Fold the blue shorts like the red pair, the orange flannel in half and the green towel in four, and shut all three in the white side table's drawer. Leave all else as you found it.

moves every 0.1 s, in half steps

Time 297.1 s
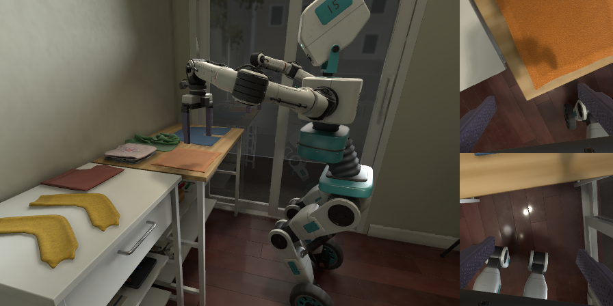C520 R538552568500600500550500587128e597497613 L475566469500600500550500587128e519510409

hold
L495498498
L487492494501496502500
L474484489502492506500
L458476480504490509500
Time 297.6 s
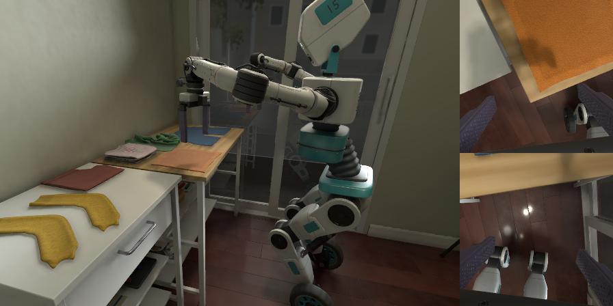C520 R538552568500600500550500587128e597497613 L471564467497600501547500588128e519510409

L442468473503486512500
L434462470503484514500
L429460468504482516500
L427458467504482516500
L427458467504482516500
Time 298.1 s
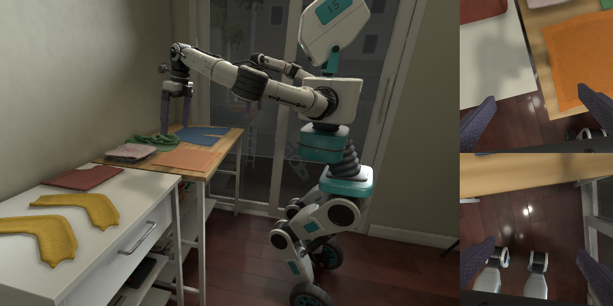C520 R538552568500600500550500587128e598497613 L452553459485599504532501595128e519508411

L429458468504482516500e495482515
L429458466504482516500e496480517
L427458467504482516500
L432462469504482516500
L440466472501484514500
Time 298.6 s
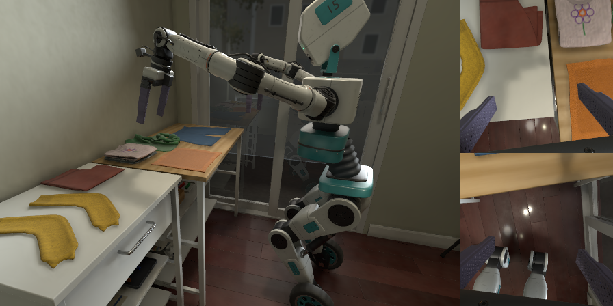C520 R538552568500600500550500587128e598497613 L433542450471596504515500599128e516504416

L454474477501488513500
L471482486501492508500
L484490491
hold
hold
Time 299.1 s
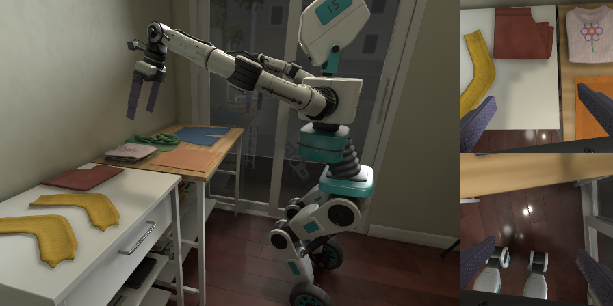C520 R538552568500600500550500587128e598497613 L427539448466594503510500599128e515502420

hold
L501502502
R498502501500502500500 L501504508500502500500
R496504500500504500494 L504506516500506500494
R489508500500506500500 L510510531500512500500
R486510501500510500488 L514516546500516500488
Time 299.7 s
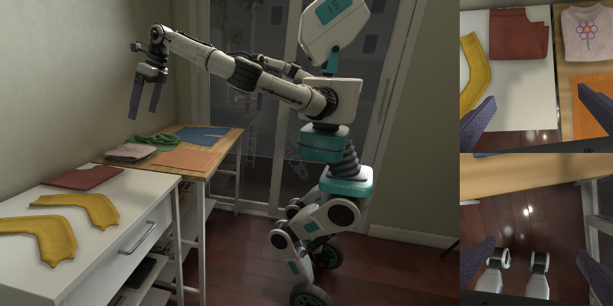C520 R537553568500600500552500585128e597498612 L428540451466594505515500599128e515503419

R483512500500514500500 L516522558499520498500
R481514501500514500494 L519526564499524498482e494502507
R481516501500514500500 L520526567499526498500e495500509
R480516499500516500494 L520524567499524498494
R480514499500516500500 L520524567499524498500
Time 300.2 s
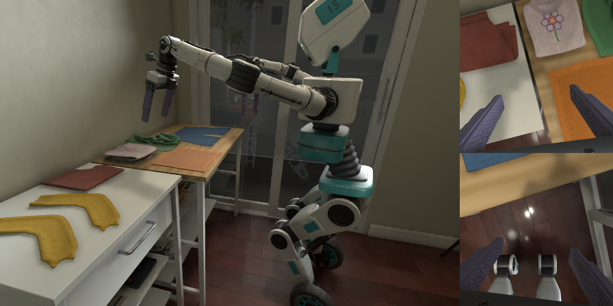C520 R532557568500600500564500577104e594499610 L433547468469595511536501593104e514504421

R478514500500514500494 L519524565499524498494
R479514502501514502500 L520524567499524498500
R481516501501516502494 L520526567499524498494
R481516501500516500500 L520524567499524498500
R480514499500514500493 L520524567499524498493e489500528
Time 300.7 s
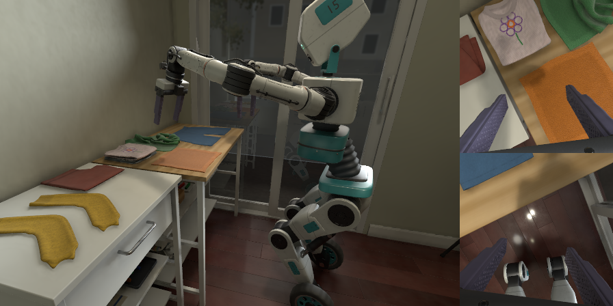C520 R527561568500600500574500567092e590501608 L439553487474595516556502583092e511506427

R478514500500514500500 L521526565499526498500e489500528
R478514500500516500494 L521524565499526498494e491504527
R480516499501516502500 L520524567499524498500e491506532
R481516501501514502494 L520524567499524498494
R479514502500514500500 L521524565499524498500
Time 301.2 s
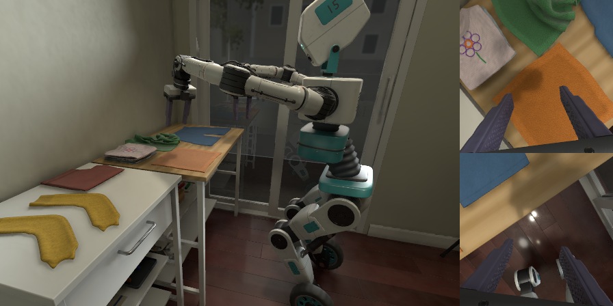C520 R521565568500600500583500556073e587503605 L445560505480596520574501567073e508507436

R478514500500516500494 L519524565499524498494
R480514499500516500500 L519526565499524498500
R481514501500514500494 L522526567500524500494
R480516499501514502500 L522524567500524500500e494506545
R480516499501516502496 L520524563499524498496e496506549
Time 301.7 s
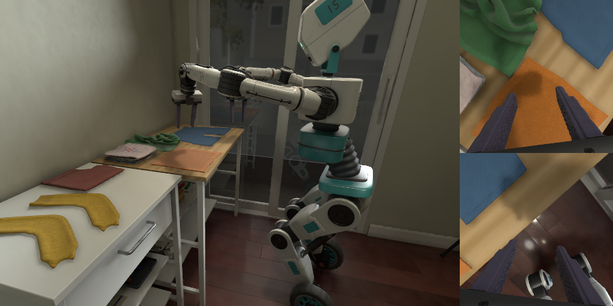C520 R516569569500600500590500543061e583505602 L451567523486596523587501548061e506510448

R481514501500514500500 L516520558499522498500e499508546
R484510502500512500500 L515518550500518500500
R489508500 L512514536500512500500
R493504498498504501500 L507508523500508500500
hold
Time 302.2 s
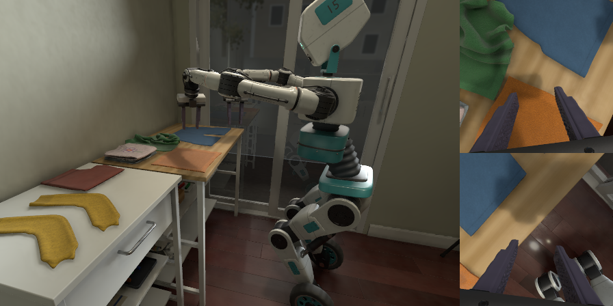C520 R512572569500600500594500535057e581507599 L455572534491597524594500535057e506512458

R500500500500502500497 L501500502500502500497
R500500500501500502497 L500500500500500500497
R500500500 L500500500
R501500502500500500500
hold
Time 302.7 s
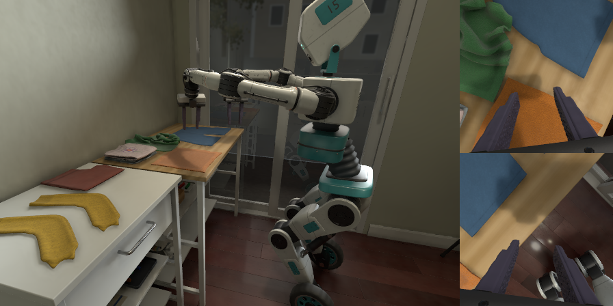C520 R512572569500600500594500534054e581507599 L455572535491597524594500534054e506512458

hold
hold
B502500504
B509500515
B519500530
R497502497 L497504497 B528501545
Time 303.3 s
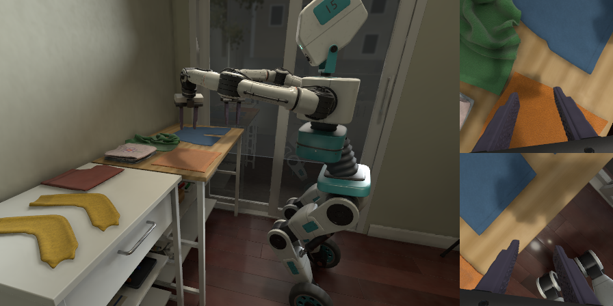C520 R506572566500600500592501538054e573507599 L451571529489597524592501539054e504512455

B535502557
L499500496 B540503565
R499500498 L499500498 B543503570
B543503570
B540502565
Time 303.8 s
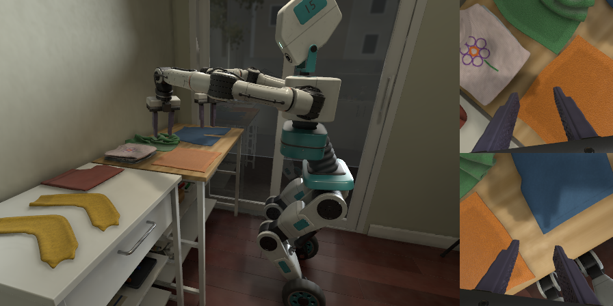C520 R472572543500600500580500560054e530507592 L428572494484597521580500560054e499512435

R500500500 B534502557
B528501546
B519501533
R501498502 L501500504 B510500517
R501498504 L502498506 B505500500
